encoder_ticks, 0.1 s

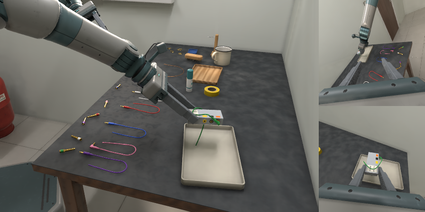R joints -49 131 25 104 -132 42 96, 750 -496 112, 70 -27 -66, -33 -94 4, 47. L joints 106 26 -98 124 -130 30 -150, 529 -160 247, 29 -85 -44, -90 -9 -43, 76. Torso joints 582. Camera 460 -1113 532, 25 83 -50, 96 -29 0
1493,3538,2331,3227,546,2528,3135,47,3258,2341,937,3461,574,2387,345,76,582

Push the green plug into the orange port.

1434,3488,2334,3206,439,2522,3217,37,3257,2341,937,3461,574,2387,345,76,582
